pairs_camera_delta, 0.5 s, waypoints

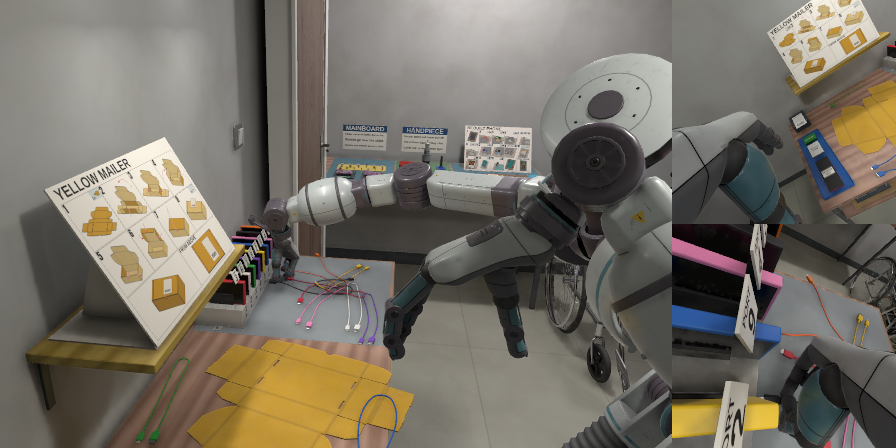R -189 197 1755, -20 98 -4, 53 14 84, 0, tips 22 53 132, 28 65 136, 9 56 76. L 145 141 626, -2 94 35, 100 4 -6, 119, tips 21 14 152, 30 -130 154, 6 -130 154. Base. Camera 825, 2 -94 -35

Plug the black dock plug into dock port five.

R: position x=+0 y=+0 z=+0 rotation rx=-1.0 ry=-0.2 rz=+0.4 thumb thumb_x=+4 thumb_y=+10 thumb_z=-6 index index_x=+3 index_y=-13 index_z=-9 middle middle_x=+0 middle_y=+0 middle_z=+2 | L: position x=+0 y=+0 z=+0 rotation rx=+0.1 ry=+0.2 rz=+0.1 | base forward=+0 left=+0 turn_left=+0.0
